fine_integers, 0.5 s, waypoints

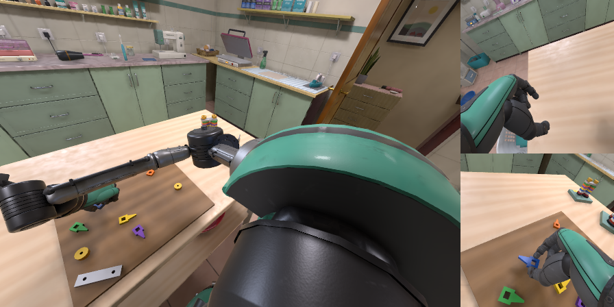R 523 -135 850, 25 6 -97, 28 -96 1, 8, tips 15 31 125, 15 63 126, 6 44 66, -10 41 59, -21 41 53. L 550 303 1000, 0 -26 -97, -100 0 0, 31, tips 15 -15 124, 15 -79 125, 6 -44 74, -10 -40 66, -21 -39 60. Base. Head -61 36. Camera 103 -76 1295, 31 -71 -63, -87 -49 12
52292,-13492,85028,-30582,-4326,-3991,815,1532,3051,12470,1537,6316,12576,644,4416,6625,-955,4120,5878,-2144,4059,5325,55006,30314,100022,20840,-20815,2738,3088,1468,-1515,12407,1530,-7855,12503,629,-4351,7428,-957,-4041,6555,-2119,-3929,5953,0,0,0,-10631,6236

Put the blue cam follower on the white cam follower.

47286,-26214,88350,-29080,-9015,-3802,0,1613,3571,12372,1556,5704,12398,641,4417,6699,-1055,4112,5990,-2141,4040,5443,54957,30275,100056,20850,-20820,2734,3121,1468,-1515,12403,1527,-7858,12500,630,-4352,7438,-960,-4047,6556,-2118,-3949,5925,0,-9,0,-10604,6229
